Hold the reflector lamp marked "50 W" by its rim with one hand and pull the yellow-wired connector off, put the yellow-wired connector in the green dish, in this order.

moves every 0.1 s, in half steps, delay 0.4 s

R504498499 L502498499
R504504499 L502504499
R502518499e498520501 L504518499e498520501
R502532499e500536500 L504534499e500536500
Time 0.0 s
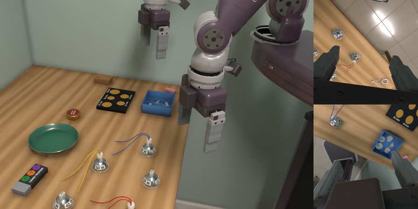C532 R501595479501600500453500588094e546485473 L527607391501600500547499412094e571496388

R504538499e502542499 L502540499e502542499
R504536499e502540499 L502536499e502540499
R504524499e502528499 L504524499e502528499
hold
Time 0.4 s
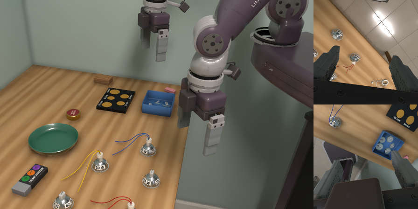C532 R501599479501600500453500588094e545486473 L527610391501600500547499412094e571497388

hold
L502498499
hold
hold
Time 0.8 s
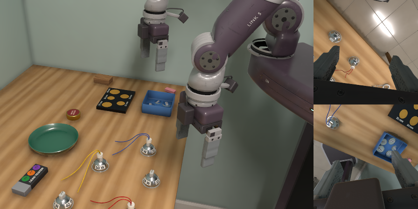C532 R501605479501600500453500588094e546495473 L527617391501600500547499412094e571506388

R486514475500496500460 L481512512514476506476
R471530450500490500460 L460526527528452510500
R461536441501488502460 L450532529534446511500
R461536441501490502465 L448532530536444508500
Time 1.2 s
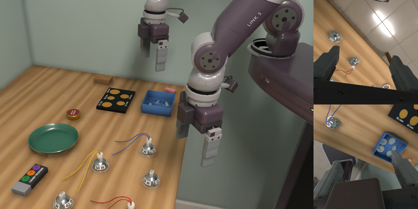C532 R501605479501600500453500588094e546495473 L527616391501600500547499412094e571506388

R466536441498490501500 L451530531539444505500
R466534443499488502500 L451528531539446505500
R464534442499488502500 L449528532540446503500
R464534442499490502500 L448528530542446500500
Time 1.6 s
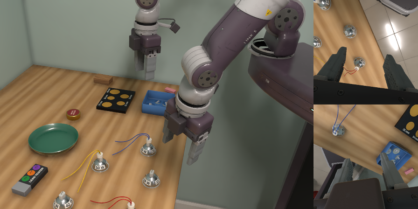C532 R493613467501600501447500585029e537501467 L516623397491597521576521438070e566513385

R463534440499490502500 L448530530542446500500
R463534440499488502500 L446528531540446501500
R464536442499488502500 L444528529542446500500
R464534444499490502500 L444528529542448502500
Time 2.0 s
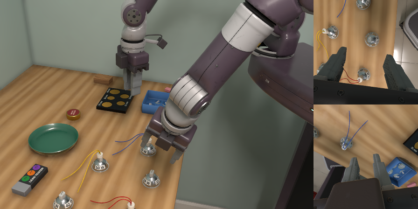C532 R486620456501600501441500581028e530507462 L506629404479589539592532476070e561521382

R464534442499490502500 L444528529543448504500
R464534442499490502500 L443528527545448503500
R467532445499490502500 L443528527547450503500
R469528451498490501500 L443528527549454502500
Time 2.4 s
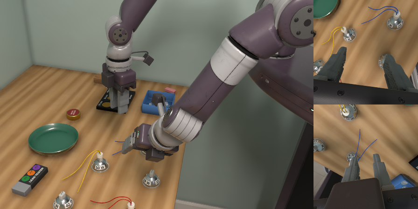C532 R478629443501600501434500575028e523517455 L494636410461576552592531524070e557534381

R476522461498492501500 L451526523547460503500
R483516470499494502500 L460520518541468504500
R491508484 L478508511525482505500
R500500494
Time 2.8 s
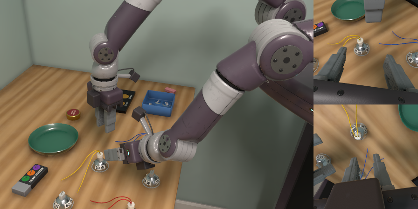C532 R470636431501600500429500570028e518528447 L480643416440557556575516564070e555550383

L504498501502498501500
hold
hold
hold
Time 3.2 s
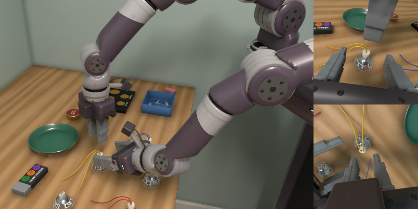C532 R466640426500600500426500568028e516535444 L473647420429542556562500579070e555565386

hold
L504496499
hold
R504496499
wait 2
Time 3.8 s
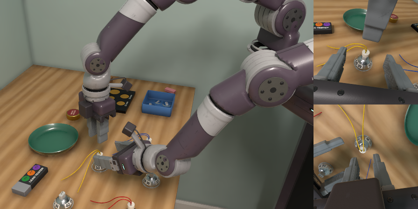C532 R467640426500600500426500568028e516535444 L473647420428542556561500579070e555566386

L487528512
L472556525
L474558524
L482542518498498501500
L489530512
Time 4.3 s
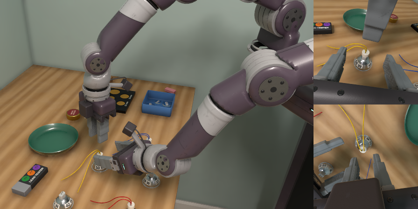C532 R467639426500600500426500568028e516535444 L472647420428542556561500579070e555569387

L494520508
L497510505
hold
L502500499
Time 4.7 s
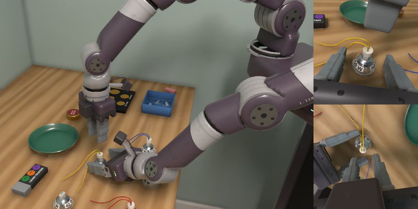C532 R467640426500600500426500568028e516535444 L467658425429543556561500579070e556583389

hold
R502504499 L502500499500498500460
R505528496 L502500499500498500460
R508554493502500499500 L499500498498500501460
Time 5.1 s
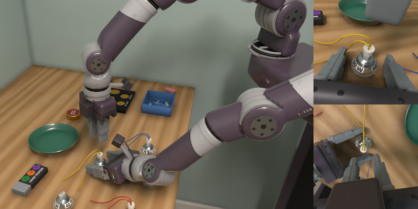C532 R467639426500600500426500568028e516535444 L466661426428542555561500579070e557588390

R507556494 L502500499498500501490
R503546495 L504500499500500500490
R501532498 L504500501500500500490
R504520499
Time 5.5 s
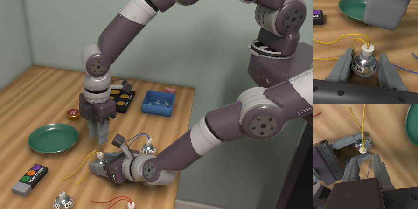C532 R467642426500600500426500568028e515537444 L466661426428542555561499580049e557588390

R504510499
hold
hold
hold
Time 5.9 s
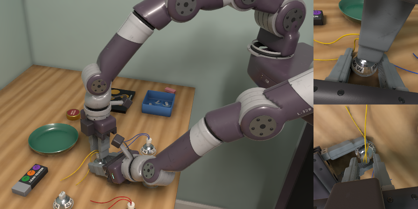C532 R468654425501600501426500568028e514547442 L466661426428542555561500579049e557588390

R502498499500500500471
hold
hold
hold
R502494501
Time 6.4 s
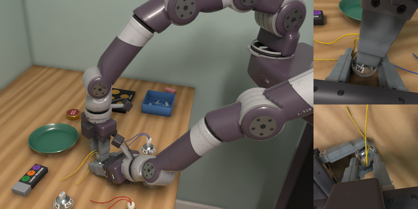C532 R468655425500600500426500568028e514547442 L466661426428542555561500580049e557588390

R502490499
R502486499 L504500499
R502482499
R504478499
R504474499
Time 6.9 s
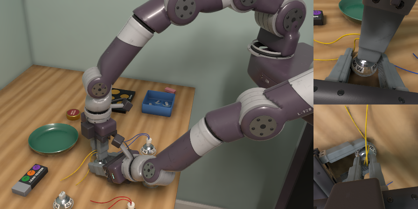C532 R468655425500600500426500568016e514547442 L466661426428542555561500579049e557588390

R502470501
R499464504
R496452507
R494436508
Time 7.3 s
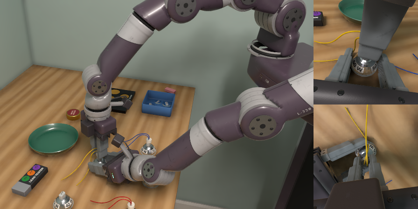C532 R467652425500600500426500568016e514545442 L465661426428542555561500579049e557588390

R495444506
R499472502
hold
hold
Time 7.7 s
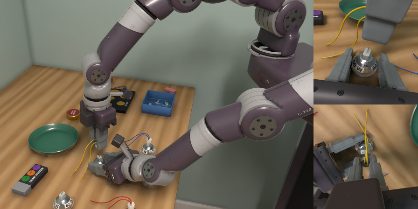C532 R467644426500600500426500568017e515539443 L465661426428542555561500579049e557589390

hold
hold
hold
hold
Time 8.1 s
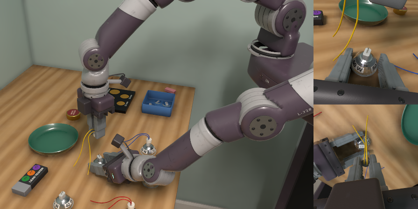C532 R466637427501600500426500568016e516534444 L465661426428542555561500579049e557589390

R477486521501502502500 L504500499498500501522
R455478545499506504500
R447482553496516507500
R444488550495526512500
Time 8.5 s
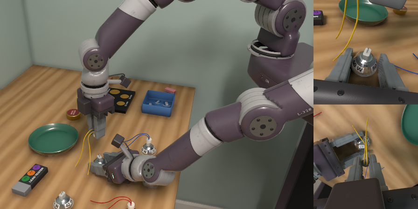C532 R466637427500600500426500568016e516534444 L465661426428542555561500579049e557589390

R449492545496530514500
R454496541494530514500 L507498502500500500500
R457498538492530515500 L513486496
R459502537492530515500 L521470487
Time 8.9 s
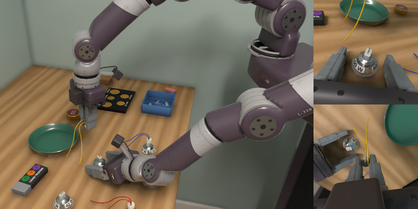C532 R457634434498600499431499572016e513536450 L465661425428542555561500580070e557588390

R460514535491530513500 L529450477
R462532534491530513500 L537438470
R471556523493522511500 L542428467
R487576512496512507500 L545424468
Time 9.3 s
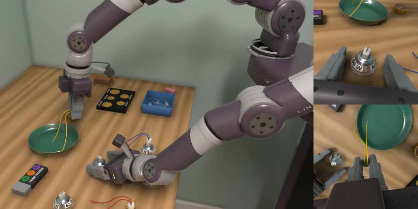C532 R446634444488599496449497586016e511538456 L467661425428543555561500580071e557586390

R497576503 L542420467
R502560499 L540424472
R504532499 L526452482
R504510499
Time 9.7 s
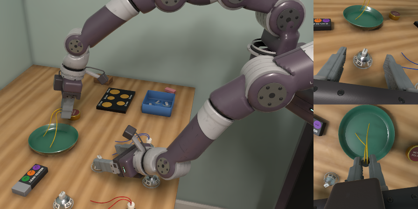C532 R437642451479597493468500595016e508547461 L474648420428542554560500580071e556567387

L502496499
hold
hold
hold
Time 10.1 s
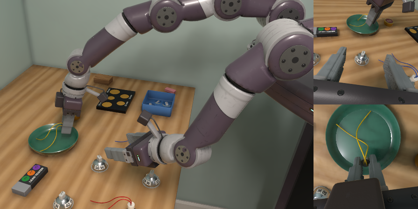C532 R437655451477597493470500595016e507559461 L482634414428543554560500580071e558549383

R506496498 L504496499
L504496499
hold
hold
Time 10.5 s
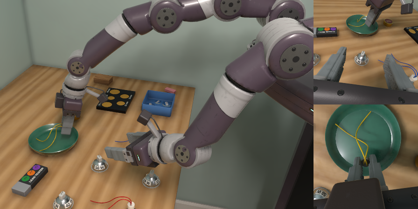C532 R436655451477597493470500595016e507559461 L482634414428543555561500580071e558549383

R504516499
R504534499
R504534499
R502522499
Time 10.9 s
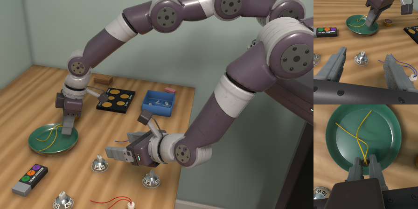C532 R437655451477597493470500595016e507559461 L482634414428542555561500580071e558549382

R502510499
hold
hold
hold
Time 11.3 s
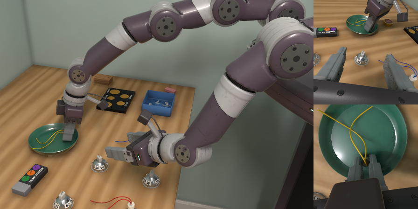C532 R437662451477597493470500595016e508565461 L482634414428542555561500580071e558549382

R504498499500500500516
hold
hold
hold
R504488501
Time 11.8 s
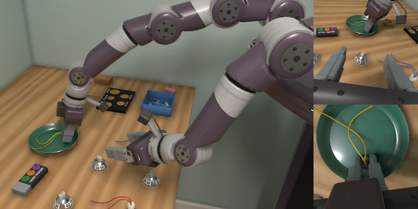C532 R437663451477597493470500595016e508567461 L482634414428542555561500580071e558549382

R504472501
R504454499
R504442499
R509432502
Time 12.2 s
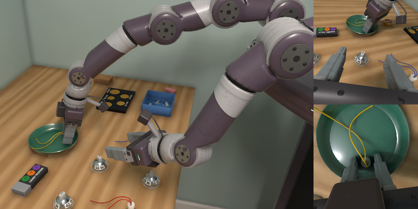C532 R437663451477597493470500595032e508567461 L482634414428542555561500580071e558549382

R511420503
R515414502
R515414502
R513434502
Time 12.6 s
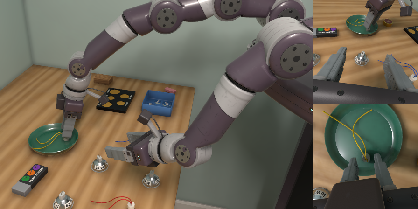C532 R437655451476597493470500595032e508558461 L482634414428542555561500580071e558549382

R509466502
hold
hold
hold
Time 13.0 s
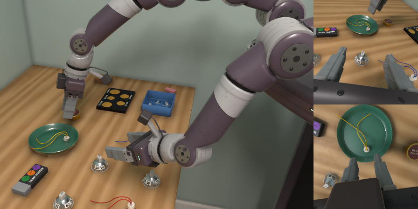C532 R439637452476597493470500595032e510541462 L482634414428542555561500580071e558549382

hold
hold
hold
hold
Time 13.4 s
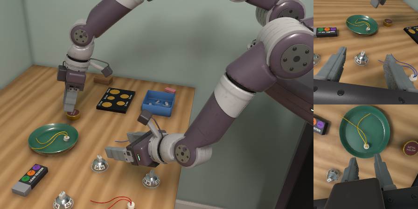C532 R440633452477597493470500595032e511537462 L482634414428542555561500580071e558549382

hold
hold
hold
hold
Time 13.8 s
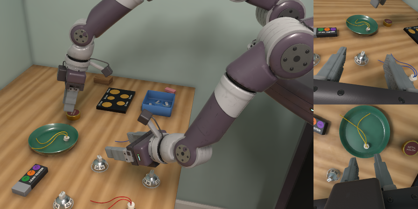C532 R440633452477597493470500595032e511537462 L482634414428542555561500580071e558549382

hold
hold
hold
hold
